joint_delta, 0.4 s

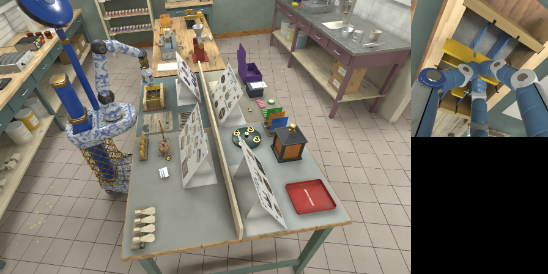R joints -17 7 11 118 -4 54 41, 392 159 117, 3 -2 -100, 98 -19 4, 0, tips 0 -7 145, 6 4 147, -7 4 147. Torso joints 492. Base. Camera 295 -1551 1095, 21 69 -70, 94 -34 -6

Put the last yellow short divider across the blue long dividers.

R501508499511501479499500t500505497i486496492m513495492
